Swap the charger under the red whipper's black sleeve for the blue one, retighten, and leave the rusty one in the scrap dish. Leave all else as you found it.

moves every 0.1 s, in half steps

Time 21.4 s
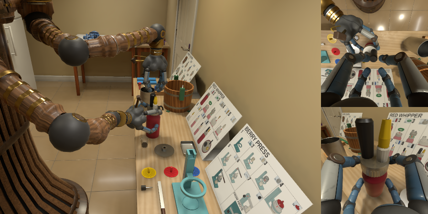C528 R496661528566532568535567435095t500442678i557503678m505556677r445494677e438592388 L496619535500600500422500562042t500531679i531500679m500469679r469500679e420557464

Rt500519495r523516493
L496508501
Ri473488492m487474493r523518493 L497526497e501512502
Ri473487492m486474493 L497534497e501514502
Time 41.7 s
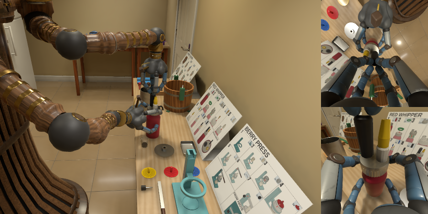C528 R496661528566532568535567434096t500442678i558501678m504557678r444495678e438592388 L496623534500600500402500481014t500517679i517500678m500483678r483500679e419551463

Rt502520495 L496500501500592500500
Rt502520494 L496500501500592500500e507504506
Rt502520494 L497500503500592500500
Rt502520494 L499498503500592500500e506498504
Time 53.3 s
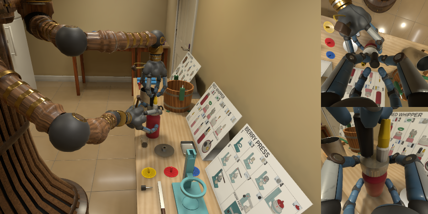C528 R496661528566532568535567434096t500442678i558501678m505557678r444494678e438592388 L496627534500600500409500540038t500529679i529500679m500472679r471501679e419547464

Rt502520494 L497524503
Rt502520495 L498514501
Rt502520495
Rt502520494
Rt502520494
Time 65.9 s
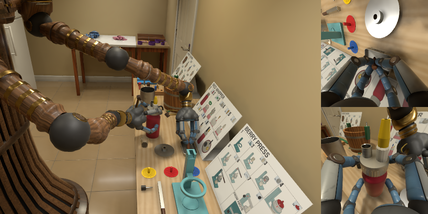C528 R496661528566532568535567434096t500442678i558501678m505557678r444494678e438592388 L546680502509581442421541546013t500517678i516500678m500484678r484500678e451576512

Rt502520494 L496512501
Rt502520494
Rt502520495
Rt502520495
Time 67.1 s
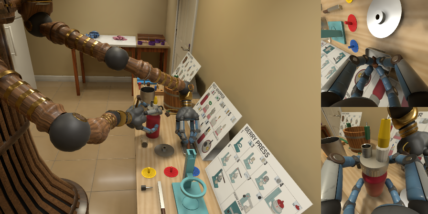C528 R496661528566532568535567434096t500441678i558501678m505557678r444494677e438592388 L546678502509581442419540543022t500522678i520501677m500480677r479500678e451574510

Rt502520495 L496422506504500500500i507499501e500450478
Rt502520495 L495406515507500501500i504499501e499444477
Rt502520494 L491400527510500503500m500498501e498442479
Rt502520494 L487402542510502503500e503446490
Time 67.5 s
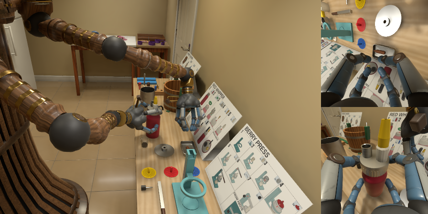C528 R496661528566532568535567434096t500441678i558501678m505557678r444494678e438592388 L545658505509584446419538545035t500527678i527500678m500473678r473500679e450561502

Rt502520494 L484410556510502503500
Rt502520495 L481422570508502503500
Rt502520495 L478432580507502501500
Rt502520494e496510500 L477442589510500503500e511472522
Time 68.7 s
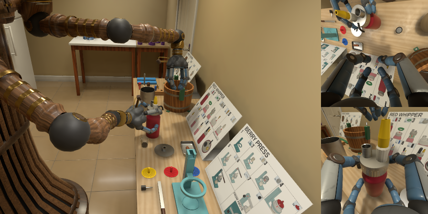C528 R496661528566532568535567434096t500442678i558501678m505557678r444494677e438592388 L529628563505593464419525553035t500527678i527500678m500473679r473500679e455544513

Rt502520495 L471492600509500501500
Rt502520494 L470496602510500503500e518512555
Rt502520494 L470496602510502503500e517510558
Rt502520494 L471496600509502501500e513510555
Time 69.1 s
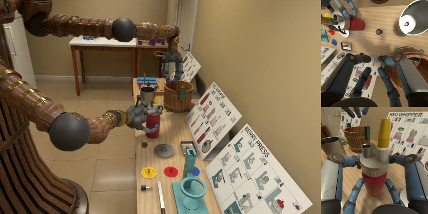C528 R496661528566532568535567434096t500441678i558501678m505557678r444494677e438592388 L524627583505595469419521554035t500527678i527500678m500473679r473500679e458546524

Rt502520495 L471500600509500501500e514514557
Rt502520495 L471502600509500501500e512518562
Rt502520494 L471506600509500501500e509518561
Rt502520494 L470508598510500503500e509522561
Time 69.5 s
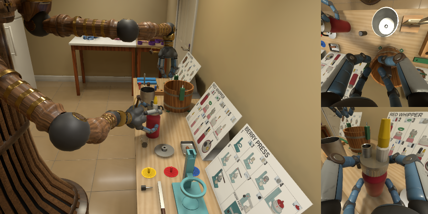C528 R496661528566532568535567434096t500441678i558501678m505557678r444494677e438592387 L517628609503597476419517556035t500527678i527500678m500473679r473500679e461549537

Rt502520494 L473506599512500502500e507514562
Rt502520494 L471512600511500500500
Rt502520495 L470514598509500501500
Rt502520494 L469518596509500501500
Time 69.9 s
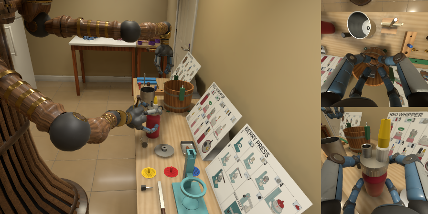C528 R496661528566532568535567434096t500442678i558501678m505557678r444494677e438592388 L511630632502599483419511557035t500527678i527500678m500473679r473500679e462552551

Rt502520494 L471524595511500500500e497524568
Rt502520494 L471530594511500500500e494524567
Rt502520495 L472538591511500500500e493530568
Rt502520495i470481489 L474548586511500500500e490536560
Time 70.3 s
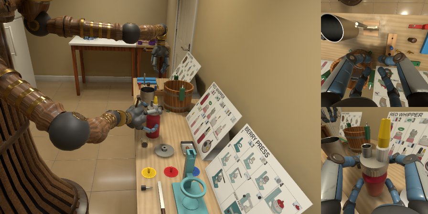C528 R496661528566532568535567434096t500442678i558501678m505557678r444494677e438592388 L504638654501599490419507558035t500527678i527500678m500473679r473500679e460558566

Rt502520494 L477556576511500500500e487540555
Rt502520494 L480570564511500500500e485548549
Rt502520494 L485578549511500500500e484552536
Rt502520494 L490578528510500498500e488550520
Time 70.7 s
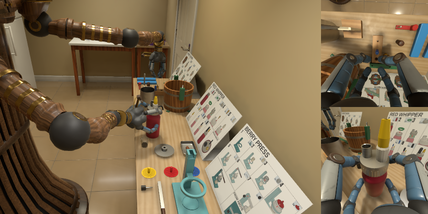C528 R496661528566533568535567434096t500442678i558501678m505557678r444494677e438592387 L501651668500600496419502559035t500527678i527500678m500473679r473500679e457567578

Rt502520494 L494562511508500499500
Rt502520494 L497530499
Rt502520495 L499506496
Rt502520495
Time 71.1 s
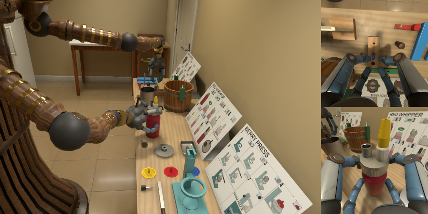C528 R496661528566533568535567434096t500442678i558501678m505557678r444494677e438592387 L500662671500600499419500559035t500527678i527500678m500473679r473500679e456572578

Rt502520494
Rt502520494
Rt502520494
Rt502520494 L500496494
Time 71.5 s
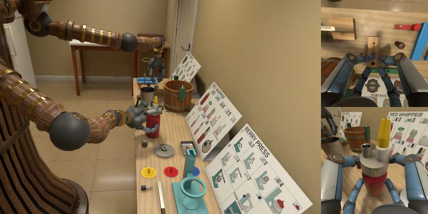C528 R496661528566532568535567434096t500441678i558501678m505557678r444494677e438592387 L500662671500600500419500559035t500527678i527500678m500473679r473500679e456572578

Rt502520494
Rt502520494
Rt502520495
Rt502520495
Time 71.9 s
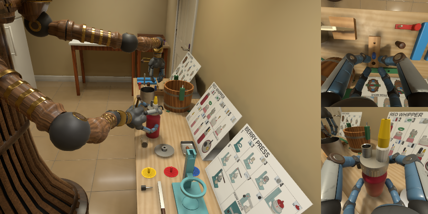C528 R496661528566532568535567434096t500442678i558501678m505557678r444494677e438592388 L500662670500600500419500559035t500527678i527500678m500473679r473500679e456572577

Rt502520494 Lm500501500r502500500
Rt502520494 L499516496t500499500i498500499m500502499r503500499
Rt502520494 L500542494t500493497i490500496m500511495r511500495
Rt502520494 L500554494t500498500i498500500m500502500r501500500
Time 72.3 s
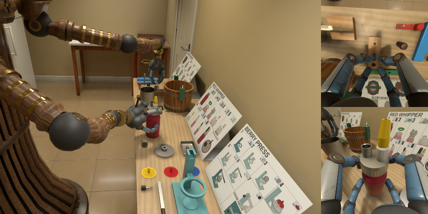C528 R496661528566532568535567434096t500441678i558501678m505557678r444494677e438592388 L500665670500600500419500559033t500527678i526500678m500474678r475500678e455575578

Rt502520494 L500548496t500496498i494500497m500507497r507500497
Rt502520494 L499536498t500503502i504500503m500495503r496500503e493516514
Rt502520494 L497528497t500499500i499500500m500501500r502500500
Rt502520495 L497516497t500503502i504500502m500496502r496500502
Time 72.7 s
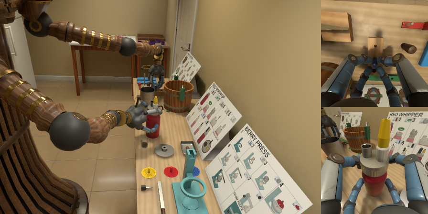C528 R496661528566532568535567434096t500442678i558501678m505557678r444494677e438592387 L500676670500600500419500559027t500524678i523500678m500477678r478500678e454579580

Rt502520495 Lt500501501i502500501
Rt502520494 Lt500501501
Rt502520494
Rt502520494 Lt500499500r501500500
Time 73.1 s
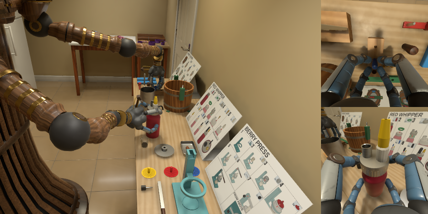C528 R496661528566532568535567434096t500441678i558501678m505557678r444494677e438592387 L500677670500600500419500559030t500525679i525500679m500476678r476500679e454580580

Rt502520494 Lt500495500i494500500m500506501r504500500
Rt502520494 L497496499500498500500t500495500i490500500m500510501r505500500
Rt502520494 L497496499500496500500t500495500i495500500m500505500r505500500
Rt502520495 L499498498500494500500t500495500i494500500m500505499r505500500
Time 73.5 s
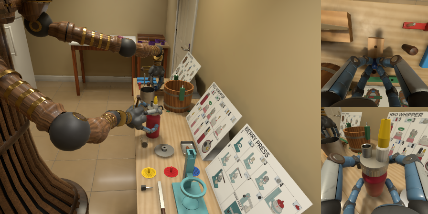C528 R496661528566532568535567434096t500442678i558501678m505557678r444494677e438592387 L500677670500600500418500558018t500520679i518500679m500482680r480500679e454580580

Rt502520495 L499498498t500499500i498500500r501500500
Rt502520494 L497498499500496500500t500496497i493500496m500508496r506500496
Rt502520494 L497498499500494500500t500493495i488500493m500513493r511500493
Rt502520494 Lt500490494i485500491m500515491r514499492
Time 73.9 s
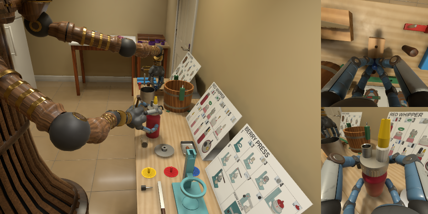C528 R496661528566532568535567434096t500441678i558501678m505557678r444494677e438592387 L500677670500600500416500554013t500518678i516500678m500485678r483501678e454580580

Rt502520494i471482489 L499486496502498499500t500491495i486500492m500514492r513499493
Rt502520494 L499470496
Rt502520494 L499450498500498500500
Rt502520494 L497436499e508468499
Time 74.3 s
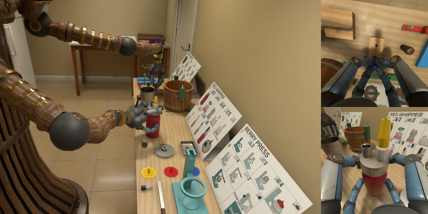C528 R496661528566532568535567434096t500442678i558501678m505557678r444494677e438592388 L500673670500600500415500553013t500517678i516500678m500485678r483501678e455577578

Rt502520494 L496420491e513456484
Rt502520494 L497404482500498500500e516454476
Rt502520494 L498400468e516456464
Rt502520495 L499404453500498500500e516454448
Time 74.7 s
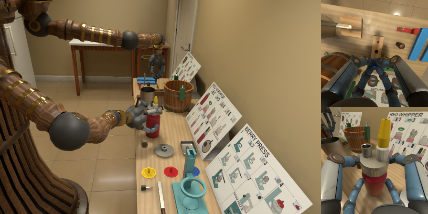C528 R496661528566532568535567434096t500442678i558501678m505557678r444494677e438592387 L500652666501600500414501552013t500517678i516500678m500485678r483501678e459567571

Rt502520494 L495412439499496503500e513456437
Rt502520494 L495420429
Rt502520494 L497430417499498503500
Rt502520494 L496440409e502470413
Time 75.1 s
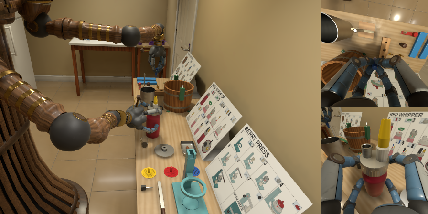C528 R496661528566532568535567434096t500442678i558501678m505557678r444494677e438592387 L500636653501600500413500550013t500517678i516500678m500485678r483501678e461558554

Rt502520494 L495448405499496503500
Rt502520495 L496456403
Rt502520495 L495464401499498503500e489488414
Rt502520494 L495468396499498503500e485482409
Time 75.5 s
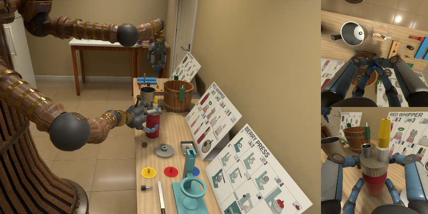C528 R496661528566532568535567434096t500442678i558501678m505557678r444494677e438592388 L499624630500600500412500548013t500517678i516500678m500485678r483501678e460553533

Rt502520494 L495472395500496500500e482486410
Rt502520494 L495476395e478492412
Rt502520494 L497478396499498503500e473492416
Rt502520495 L495486395t500492496i486501493r512500494e470498419
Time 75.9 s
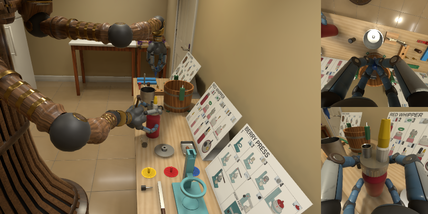C528 R496661528566532568535567434096t500442678i558501678m505557678r444494677e438592388 L498619606501600500411500546013t500517678i516500678m500485678r483501678e454550512

Rt502520495 L495488395499498503500e466502419
Rt502520494 L495488395498496501500e463500422
Rt502520494 L495492395e456500427
Rt502520494 L495494396498498501500e457500431
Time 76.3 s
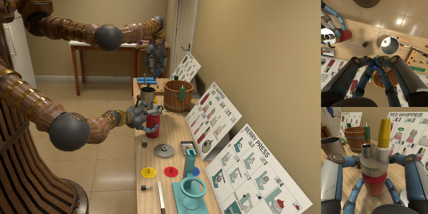C528 R496661528566532568535567435096t500441678i558501678m505557678r444494677e438592388 L498617583501600500410500544013t500518678i515500678m500485678r483501678e445549492

Rt502520495 L495494396e454500432
Rt502520495 L495496396501498502500e451500436
Rt502520494 L493498397501496502500e450502438
Rt502520494 L495500396498496501500e450504445
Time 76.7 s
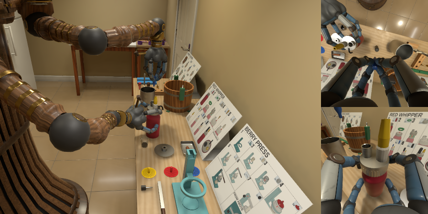C528 R496661528566532568535567435096t500441678i558501678m504557678r444494677e438592388 L497616559500600501409500542013t500518678i515500678m500485678r483501678e433549476

Rt502520494 L495504396e449504447
Rt502520495 L494512399498498501500e448506452
Rt502520495 L495524418e460510464
Rt502520494 L496540446498498501500
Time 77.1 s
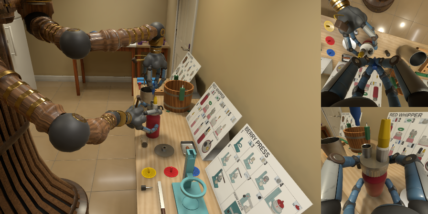C528 R496661528566532568535567435096t500442678i558501678m504557678r444494678e438593388 L496618539500600500409500540013t500518678i515500678m500485678r483501678e421551465

Rt502520494 L498532473
Rt502520494 L499512492i486501492
Rt502520495
Rt502520495
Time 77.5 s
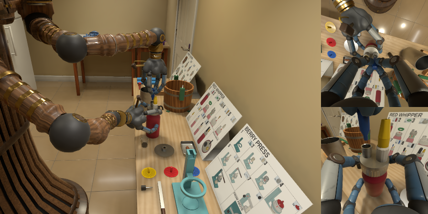C528 R496661528566532568535567435096t500441678i558501678m505557678r444494677e438593388 L496624533500600500408500540013t500518678i515500678m500485678r483501678e419553463

Rt502520494
Rt502520494
Rt502520494 L500500504
Rt502520495 L499500507
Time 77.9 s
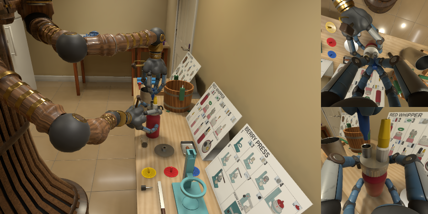C528 R496661528566532568535567435096t500441678i558501678m504557678r444494678e438593388 L496624533500600500408500540013t500518678i515500678m500485678r483501678e419553463

Rt502520495
Rt502520494
Rt502520494
Rt502520494
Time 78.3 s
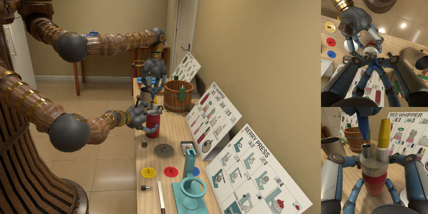C528 R496661528566532568535567435096t500441678i558501678m504557678r444494677e438593388 L496624534500600500408500540013t500518678i515500678m500485678r483501678e419553464

Rt502520495 L499500503
Rt502520495 L500506506
Rt502520494 L503514507
Rt502520494 L502518506
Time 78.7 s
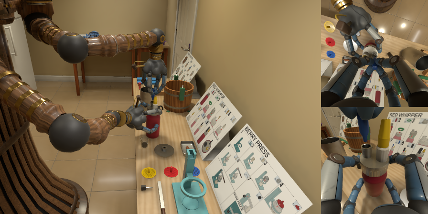C528 R496661528566532568535567435096t500441678i558501678m504557678r444494677e438593388 L496625535500600500408500540013t500518678i515500678m500485678r483501678e420554464

Rt502520494 L499518503i486502491m501513493
Rt502520494 L496518501
Rt502520494 L496518500
Rt502520495 L496516500
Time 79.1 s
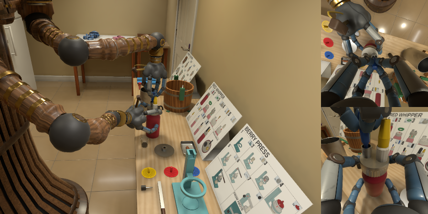C528 R496661528566532568535567435096t500441678i558501678m505557678r444494677e438593388 L496630534500600500408500540013t500518678i515501678m500486678r483501678e420557464

Rt502520495 L496516501
Rt502520494 L499518503
Rt502520494 L499518503e504508505
Rt502520494 L497510503e503500503
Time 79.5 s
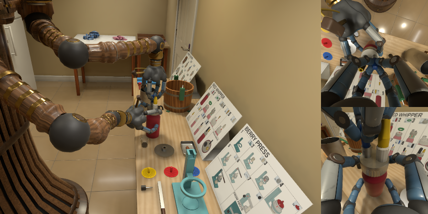C528 R496661528566532568535567435096t500441678i558501678m505557678r444494677e438592388 L496633534500600500408500540013t500518678i515501678m500486678r483501678e419559464

Rt502520494
Rt502520494
Rt502520495
Rt502520495 L499502503t499493496i489501494m500509495r509500495
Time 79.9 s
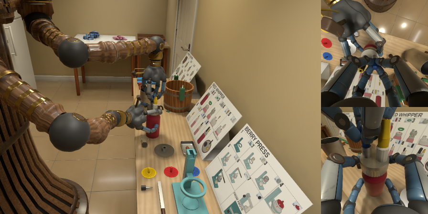C528 R496661528566532568535567434096t500441678i558501678m504557678r444494677e438592388 L496634534500600500408500540013t500518678i515501678m500486678r483501678e419558464

Rt502520494 L499502503500498500500t500498499i496500498m500503499r503500499
Rt502520494 L497502503500496500500t500501500i501500500m500499500r499500500
Rt502520494 L497502503500496500500t500501500i501500500m500499500r499500500
Rt502520494 L498500501500496500500t500502500i502500500m500498500r498500500
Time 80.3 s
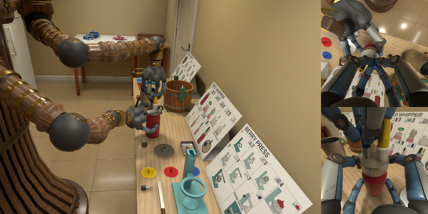C528 R496661528566532568535567434096t500441678i558501678m505557678r444494677e438592388 L496634534500600500408500538015t500519678i517501678m500484678r482501678e419558464

Rt502520494 L499486503t500502500i502500500m500498500r498500500
Rt502520494 L497468503t500506500i507500500m500492500r494500500
Rt502520494 L499450507t500509500i511500500m500488500r490499500
Rt502520495 L500442517
